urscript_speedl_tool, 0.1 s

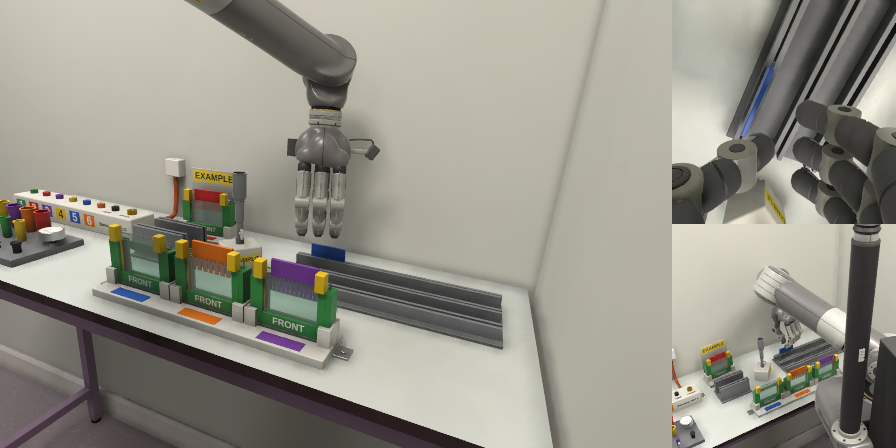R -17 218 702, 0 100 -10, 2 -10 -100, 14, tips 0 -20 176, 30 17 179, 0 17 178, -30 18 178. Camera 328, 2 30 95, 100 -7 0

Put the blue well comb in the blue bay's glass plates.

speedl(in_tool([0.047, -0.082, 0.051, 0.00, -0.09, 1.07]), a=5)
rq_move(232)
set_thumb([0.000, 0.000, 0.000])
set_index([0.000, 0.000, 0.000])
set_middle([0.000, 0.000, 0.000])
set_ring([0.000, 0.000, 0.000])
